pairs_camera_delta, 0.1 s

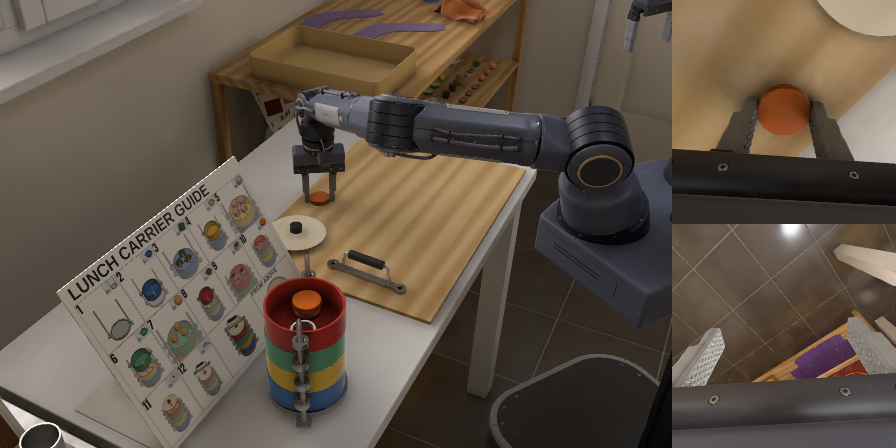R 717 -420 1692, 1 82 58, -88 28 -39, 110. L -37 -63 1644, 1 82 57, -100 5 -6, 45. Base. Camera 918, -1 -82 -58

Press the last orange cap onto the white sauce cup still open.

R: position x=+0 y=+0 z=+0 | L: position x=+0 y=-10 z=-8 rotation rx=+0.1 ry=+0.0 rz=+0.1 grip=-8 | base forward=+0 left=+0 turn_left=+0.0
